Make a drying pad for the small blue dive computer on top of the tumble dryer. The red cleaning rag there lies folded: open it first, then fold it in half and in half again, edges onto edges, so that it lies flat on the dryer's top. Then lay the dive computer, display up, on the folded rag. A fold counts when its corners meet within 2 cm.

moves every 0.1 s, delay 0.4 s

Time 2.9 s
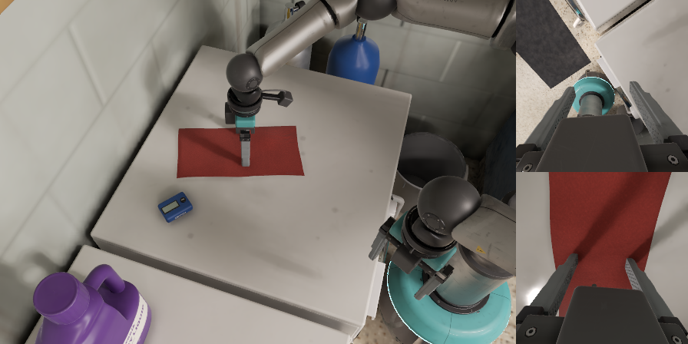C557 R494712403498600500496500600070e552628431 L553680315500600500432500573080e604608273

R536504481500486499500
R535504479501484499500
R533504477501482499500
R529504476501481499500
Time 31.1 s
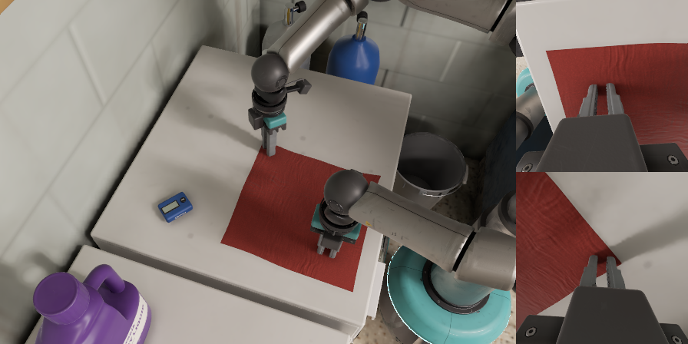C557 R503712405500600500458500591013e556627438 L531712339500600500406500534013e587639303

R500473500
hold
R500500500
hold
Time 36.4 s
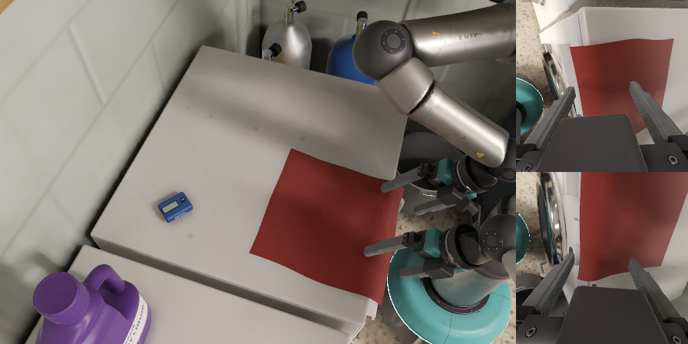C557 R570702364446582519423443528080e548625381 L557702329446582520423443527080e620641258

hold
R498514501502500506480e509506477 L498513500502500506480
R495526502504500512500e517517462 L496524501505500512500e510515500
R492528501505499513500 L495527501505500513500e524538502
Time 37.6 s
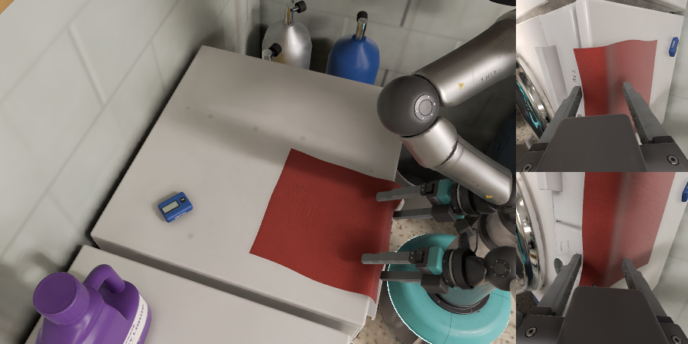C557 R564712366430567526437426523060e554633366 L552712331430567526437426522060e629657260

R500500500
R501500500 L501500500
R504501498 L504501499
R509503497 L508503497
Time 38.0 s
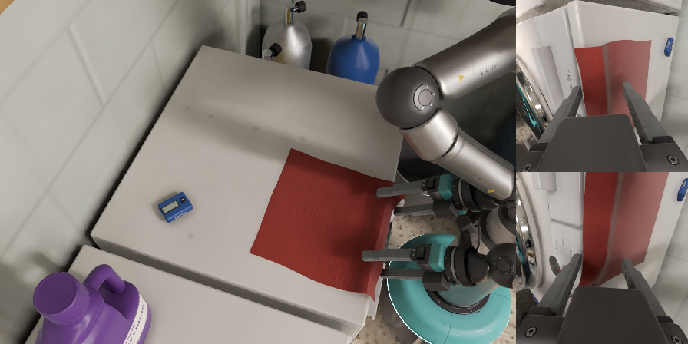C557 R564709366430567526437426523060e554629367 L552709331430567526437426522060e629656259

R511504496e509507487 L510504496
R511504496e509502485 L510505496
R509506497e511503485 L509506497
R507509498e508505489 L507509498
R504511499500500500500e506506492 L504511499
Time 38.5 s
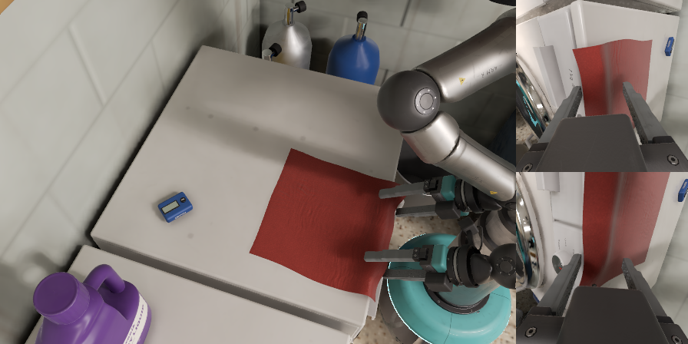C557 R566709365430567526437426523060e554631366 L554709330430567526437426522060e631656259

R501511499 L500511499
R500507500 L500507500
hold
hold
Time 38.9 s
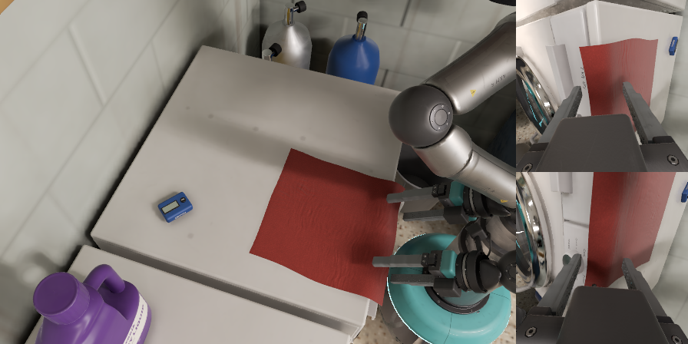C557 R570713364430567526437426523060e559633359 L558713329430567526437425522060e635658258

hold
R495500501 L495500501
R491499503 L491500503
R489499504 L488499504
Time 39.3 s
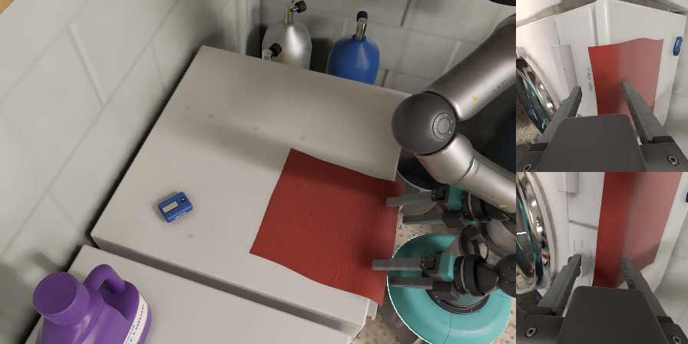C557 R570715364430567526437426523060e559634359 L558715329430567526437426522060e635659258

R489499504 L489498504
R490498503 L490497503
R492496503 L492496503
R494493502 L495493502
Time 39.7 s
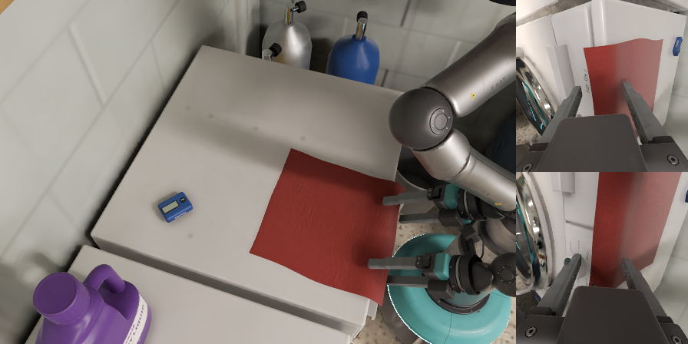C557 R568715365430567526437426523060e558633360 L556715330430567526437426522060e633659259

R497490501 L498491501
R500489500 L499489500
R500489500 L500489500
R500493500 L501493500
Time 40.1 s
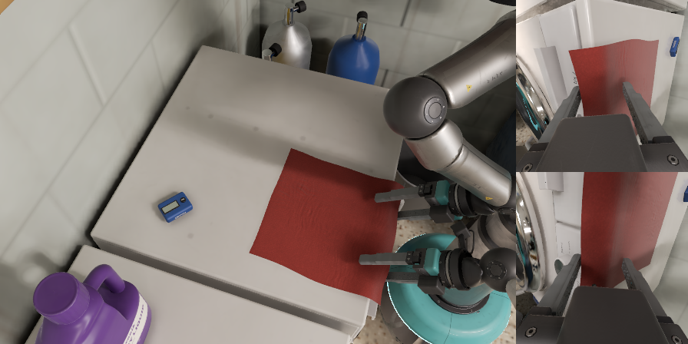C557 R564713366430567526437426523060e556631363 L552714331430567526437426522060e630659260

hold
R500500500
hold
hold
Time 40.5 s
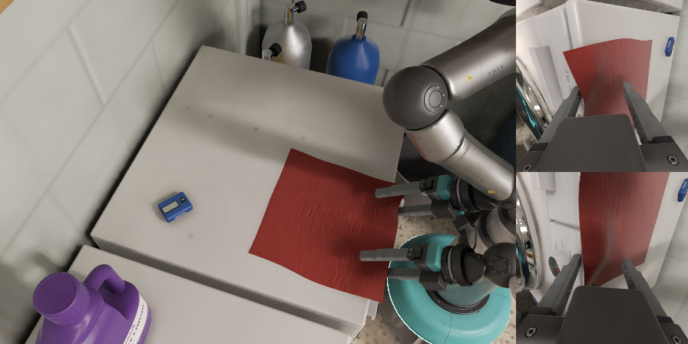C557 R563709366430567526437426523060e555627365 L552709331430567526437426522060e629657260

hold
R502502499500500500460 L502502499500500500460
R504505499500500500460 L504505498500500500460
R505506498500500500460 L505506498500500500460
R505505498500500500460 L505506499500500500460
R505505498500500500460 L505505499500500500460
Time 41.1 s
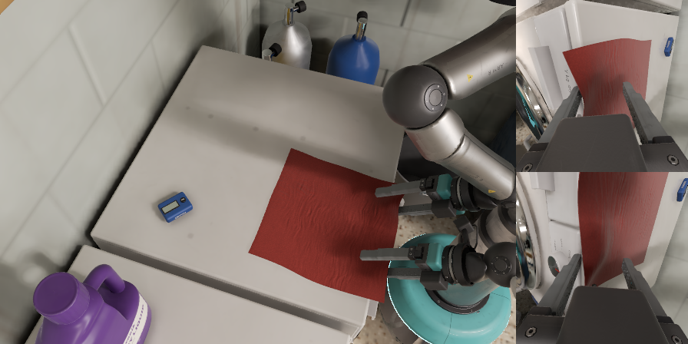C557 R564709366430567526437426523059e555627364 L552709331430567526437426522058e629657260

R506506498 L505505498
R505506499 L505505498
R504505499 L505506499
R505505499
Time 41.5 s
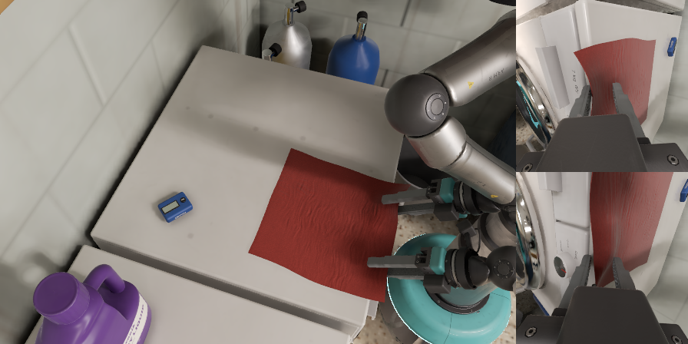C557 R565711365430567526437426523027e556629363 L554712330430567525437426522026e631658259

L501503499
R503508499
hold
hold
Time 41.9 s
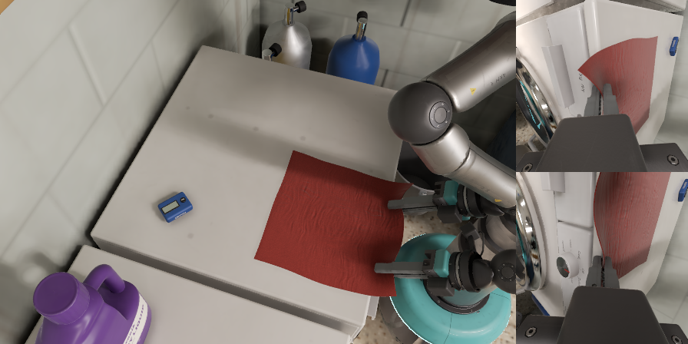C557 R567712365429565526439424523002e557631361 L556713330430566526438425522003e633659259

hold
hold
R503507499499500495500 L500502499499500497500
R502503500497500489500 L500498499497500491500
R500497501494500482500 L499492500495500485500
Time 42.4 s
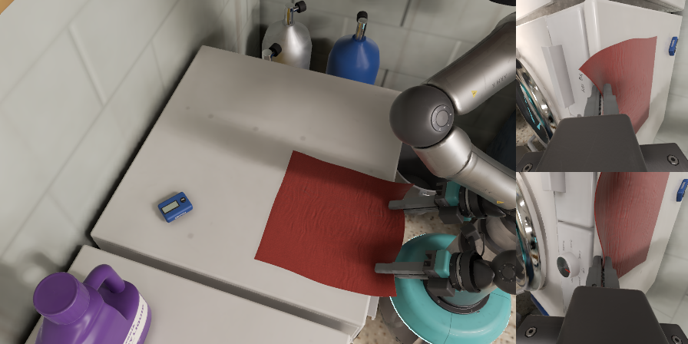C557 R567712365428564526440423522002e558632360 L556713330429566526438425522003e634659259

R494486503493500481500 L496486502493500482500
R493480503493500482500 L494482503493500481500
R489474503494500483500 L489477503494500481500e459463514
R484471505495500483500e492465581 L484472505494500483500e460463518
R480470508494500484500e500479589 L480472508494500484500e461468523
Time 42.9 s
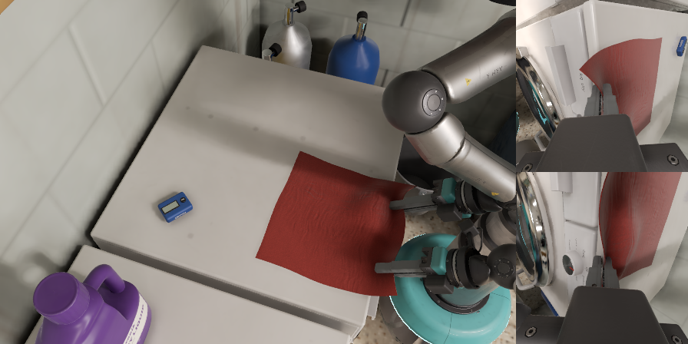C557 R567711365440577523428436526002e551622373 L555710330439576522428435526002e624652260

R477473510494500485500e508493587 L478475509495500484500
R473476510495500486500e514499574 L474478510495500486500
R470481511496500487500e516503558 L472483511496500487500
R467487511495499487500e516505545 L469489511496500487500
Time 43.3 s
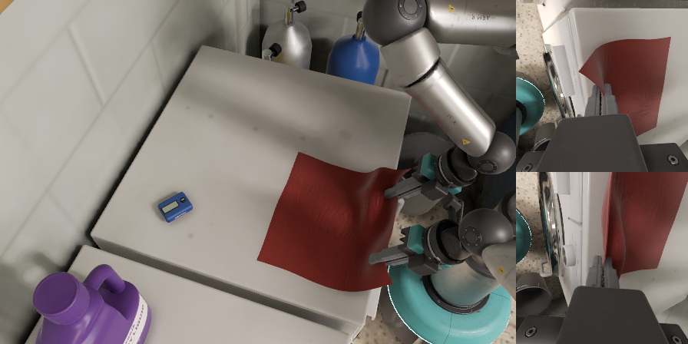C557 R563701366458590516416455531002e548609395 L550702331458589515416455530002e611640265

R466494511495499488500 L468495511495500488500
R467503511496500489500e507515521 L469503511495500490500
R470508510496500490500e503518513 L471508510496500492500
R471515510497499492500 L472514509
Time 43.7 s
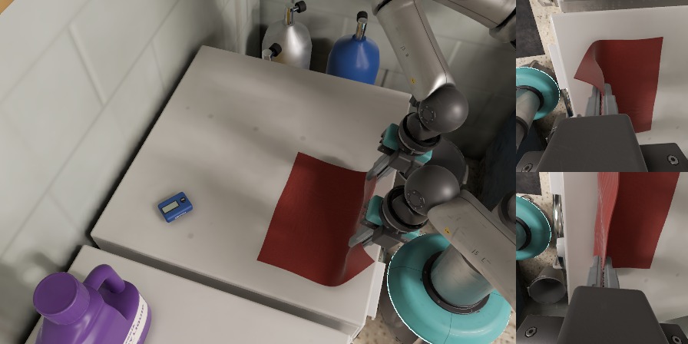C557 R552691371478597509409476534002e553608427 L540692335478597508408477533002e597631279

R470520510498499495500 L471519509499499502500
R472524510 L472524508501499508500
R474526509 L474526507502499511500
R478526506 L478525505503499511500
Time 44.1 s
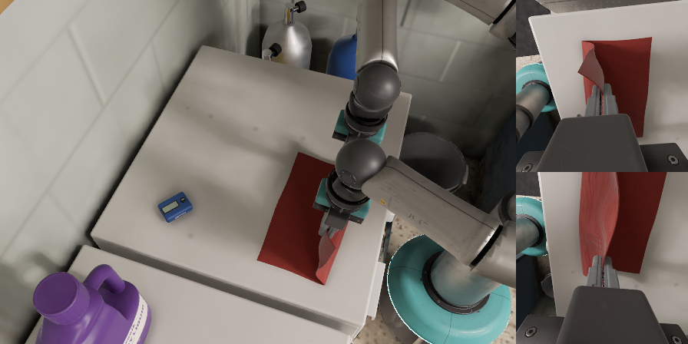C557 R536691377497600501406497535002e557615438 L526693341495600502406495534002e585630307

R482525505 L482524505503500510500
R488518504 L488517504502500508500
R495509502 L495508502
R499502500
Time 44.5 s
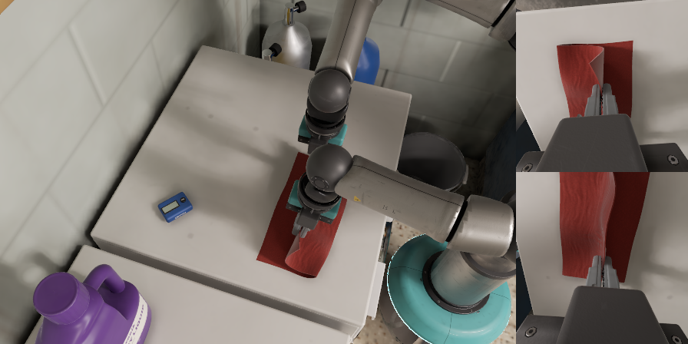C557 R526701381500600500406500534002e555618437 L516701344487599503407486534002e585635314

hold
hold
hold
hold
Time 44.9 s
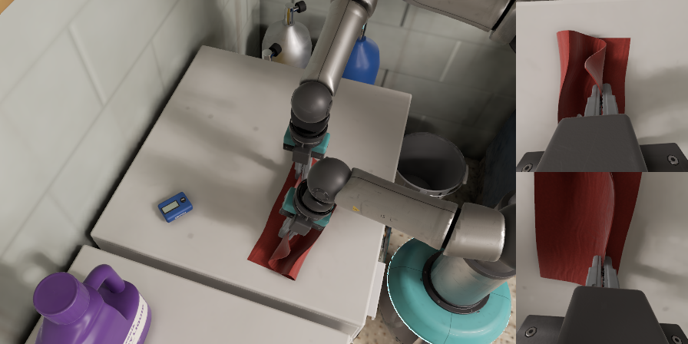C557 R521708383500600500406500534002e554622434 L511708346476597506409475533002e585640315

R499500500500500500528 L499501499500500499528
R497500502 L497501498500500500500
R494503507 L491500496502500504500
R491505512 L484499492502500508500
R487505514 L478498491502500511500
R483504515 L475497493501499513500
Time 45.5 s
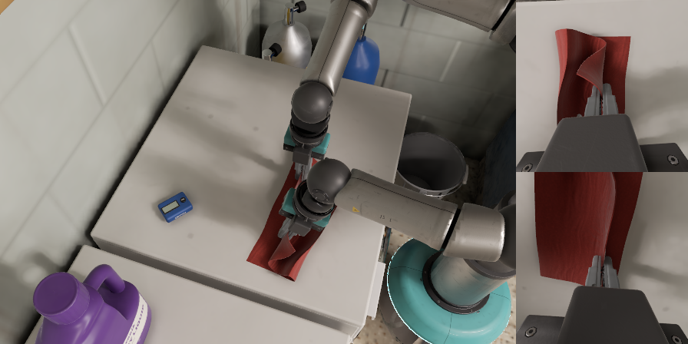C557 R520708383499600501406499534011e554622434 L510708346476597506409476533010e585640316

R481502516 L474497495500499515500
R482497514499500500500e500499500 L476495495499499514500
R495484510e504492507 L488486490498499506500e499491494
R510470506500500500500 L502475484497499496500
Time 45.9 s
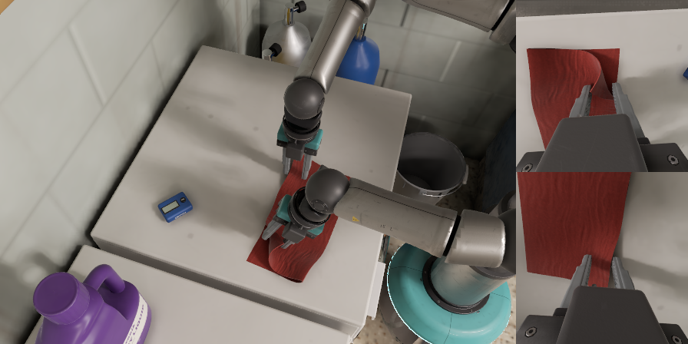C557 R516710388500600501406500534030e554623436 L503708343464593508413464532030e586641313

R521463502 L513470480496499490500
R523464500 L517472482497500487500
R515477500 L511482488498500491500
R506492500
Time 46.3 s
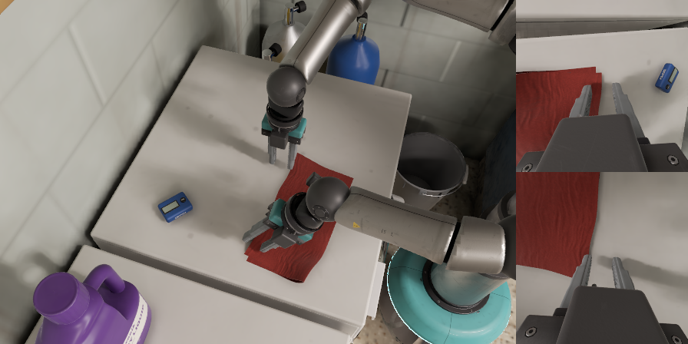C557 R511708393500600500406500534030e555622437 L495705341452587507418452532030e586641311

L501501500
hold
hold
R501503488500501500540 L514497494501500499540
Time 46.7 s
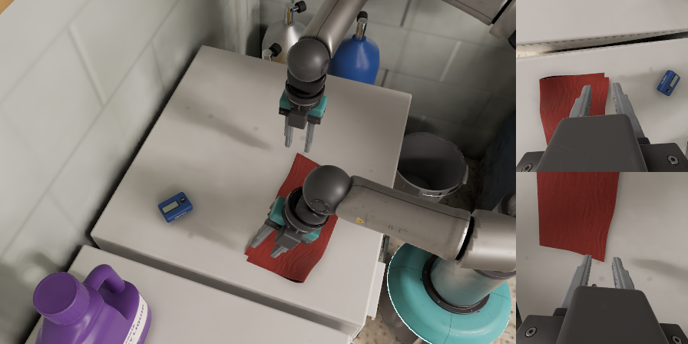C557 R519694393499600500406500534030e560618444 L500694333464593502412466533030e585633309

R502506475500502500540 L528493487502501497540
R503506466501502500540 L537490481502501497540
R504507465500502500534e485495472 L541490482502500496538e519490451
R504508464500502500500 L544490482502500496500e521489455
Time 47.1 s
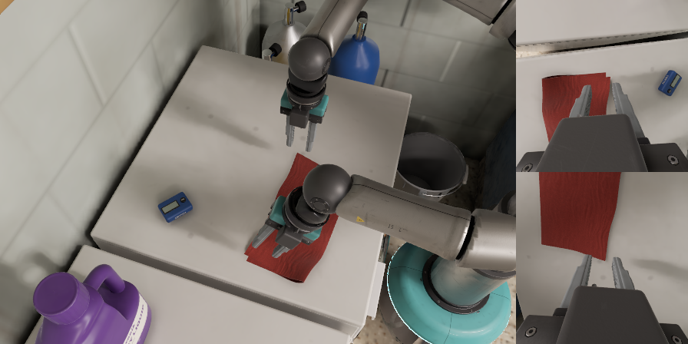C557 R519694393500600500406500534030e560618444 L501694333465594502412466533030e585633309

R503507462500502500500 L545490480502501496500
R504507461500502500500 L545489479502501495500
R504508463499503500500 L544489480503501495500
R503506471 L534492485502500496500
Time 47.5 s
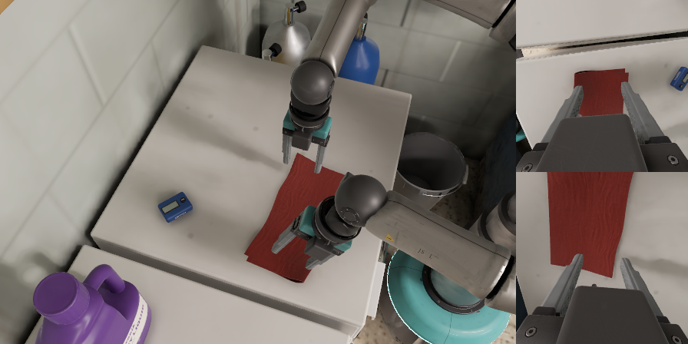C557 R520697381500600500407500537059e554617435 L515691327468595505411469533060e591630289

R501503485 L517496492501500498500
hold
L500500501
R501500501500500500500
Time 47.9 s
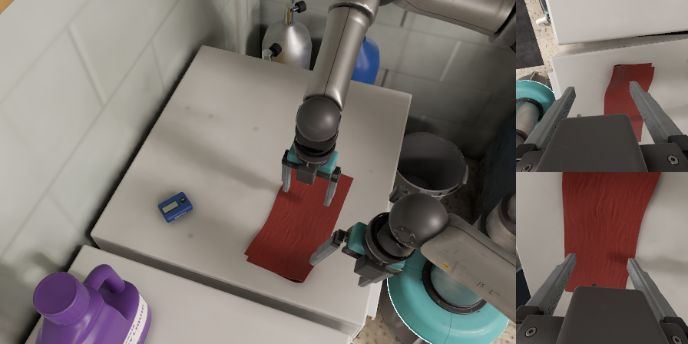C557 R522700365500600500408500540075e549617421 L533686319474596508410473533080e602627272

hold
L500500500
hold
R499503500
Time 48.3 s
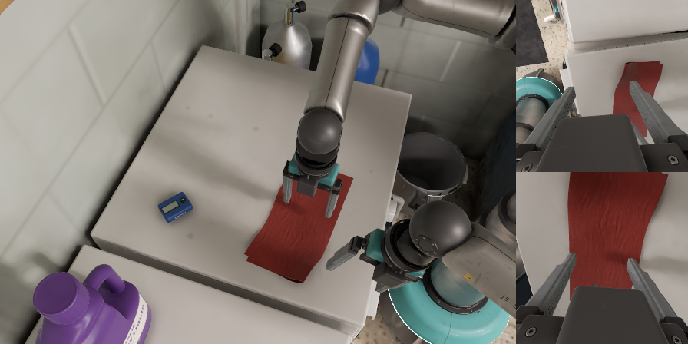C557 R522701361500600500409500541075e548618418 L538685317476597509409474533080e605627269

R498517498
R497532497500501500500
R497530497
R499520499e498508493
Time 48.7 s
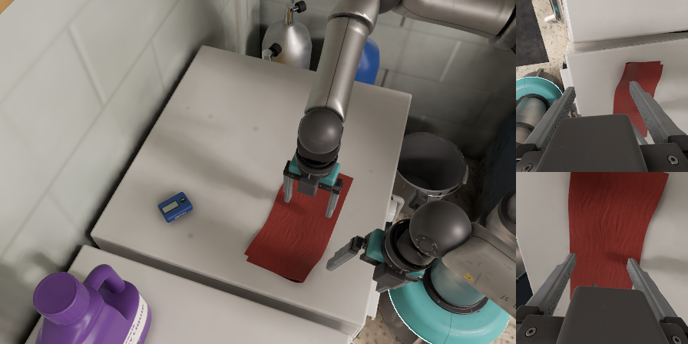C557 R522701361500600500409500541075e548618418 L538685317476597509409474533080e605627269

R500509500
hold
hold
hold
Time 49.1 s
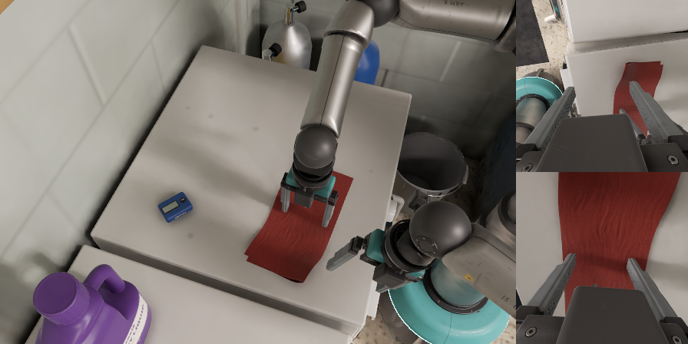C557 R521711360500600500409500541075e547623415 L538685317476597509409474533080e605627269

R504504501500492499500
R506504501500485499500
R508504501500482499500
R509504502500481499497
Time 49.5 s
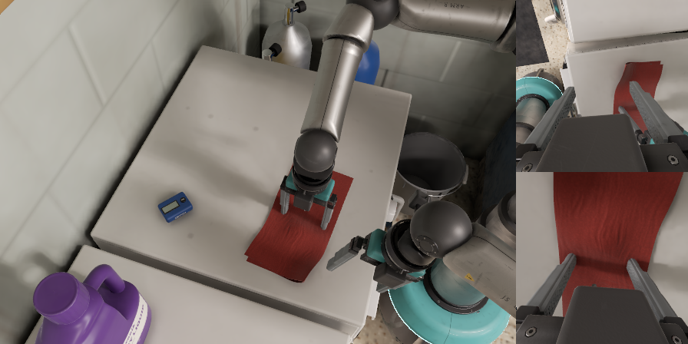C557 R521712360499600500409499542075e547623415 L538685317476597509409474533080e605627269

R510504502500480498509
R510504503500480498500
R510504503500480498500e501499504
R509504502500481499500e501499504
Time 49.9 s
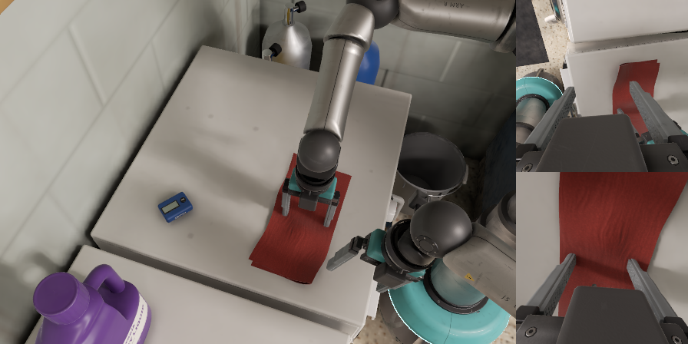C557 R522712360499600501403498526075e547623415 L538685317476597509409474533080e605627269

R509504502500481499500e500500501
R509504502500480498500
R509504503500480498500
R509504503500481498500
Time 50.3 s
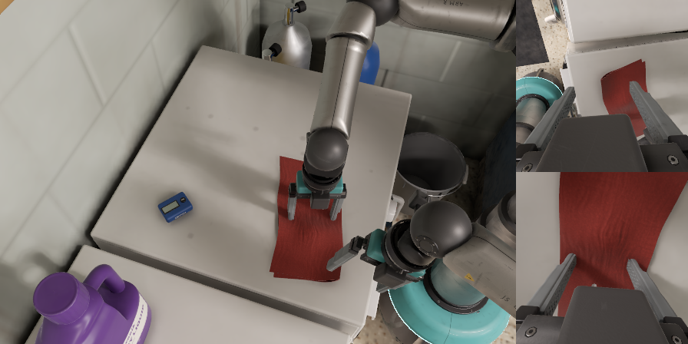C557 R525712361499600500400499494075e547623417 L538685317476597509409474533080e605627269

R509504502500481499500
R509504502500480499500
R509504503501480498500
R509504503501480498500
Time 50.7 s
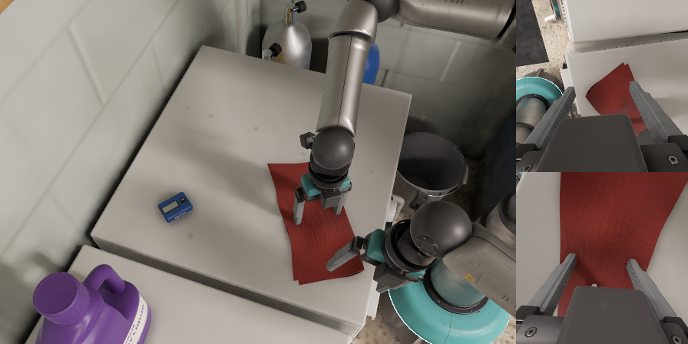C557 R528712361499600500406499467075e548622419 L538685317476597509409474533080e605626269

R509504503500480499500e500500500
R509504503500481499500e501498502
R509504503501481499500 Le500499500
R509504503501480499500
